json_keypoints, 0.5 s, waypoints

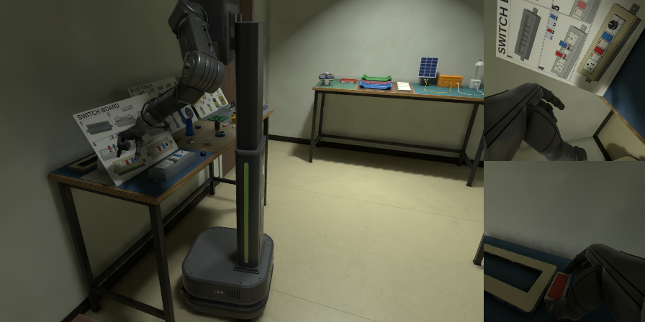R 531 5 40, 8 62 -78, 99 -13 0, 27, tips 13 11 104, 12 64 105, 5 37 54, -8 34 49, -18 34 44. L 262 379 138, 9 50 -86, -98 18 0, 43, tips 12 -1 104, 13 -77 105, 6 -37 62, -8 -34 55, -18 -33 50. Base. Camera -351 1301 567, 19 -90 -40, -98 -21 -1
{"right": {"points": [521.2, -69.5, 133.8, 507.9, 8.3, 40.4, 554.3, 2.1, 40.4], "thumb": [12.8, 11.1, 104.5], "index": [12.3, 63.9, 105.3], "middle": [5.1, 37.0, 53.8], "ring": [-8.2, 34.0, 48.6], "little": [-18.1, 34.0, 43.7]}, "left": {"points": [250.7, 318.8, 241.0, 231.0, 384.8, 137.8, 293.1, 373.3, 137.9], "thumb": [12.4, -1.4, 104.2], "index": [12.7, -77.4, 105.3], "middle": [5.6, -37.0, 61.9], "ring": [-8.0, -33.7, 55.4], "little": [-17.7, -32.5, 50.3]}, "base": [0.0, 0.0, 0.000]}

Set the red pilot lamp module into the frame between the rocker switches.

{"right": {"points": [547.0, -77.1, 222.4, 519.3, -7.6, 127.2, 551.0, -5.9, 124.5], "thumb": [13.7, 31.5, 101.3], "index": [15.0, 43.8, 100.9], "middle": [5.1, 38.1, 53.0], "ring": [-8.1, 35.8, 46.8], "little": [-17.8, 34.0, 43.5]}, "left": {"points": [251.1, 318.6, 240.9, 231.4, 384.7, 137.8, 293.2, 373.2, 137.8], "thumb": [12.4, -1.3, 104.1], "index": [12.6, -77.5, 105.3], "middle": [5.7, -36.8, 61.4], "ring": [-8.1, -34.0, 55.2], "little": [-18.0, -33.1, 49.7]}}
